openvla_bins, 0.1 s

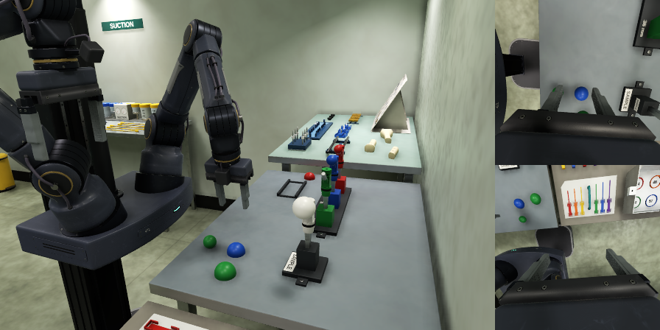R -295 -37 584, 4 95 31, -39 31 -87, 110. L -36 96 901, 11 88 45, 92 8 -38, 56. Base. Camera 1294, -4 -95 -31

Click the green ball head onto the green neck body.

128 128 128 128 128 128 255 115 137 127 121 127 132 130 128 128 128
